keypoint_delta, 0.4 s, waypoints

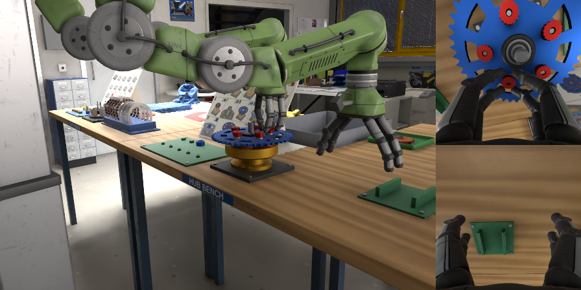R 292 222 731, 0 100 0, -60 0 80, 126, tips 19 -81 143, 18 80 143, -18 81 143, -18 -81 143. L 144 205 1008, -1 100 0, -32 0 95, 11, tips 18 13 147, 18 -13 147, -18 -13 146, -18 13 147. Base. Camera 1183, -1 25 97, 100 3 0

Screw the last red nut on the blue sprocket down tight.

R500500500t500499500i500501500m500500500r500500500 L500500501477500479525500518t500500500i500500499m500500500r500501500
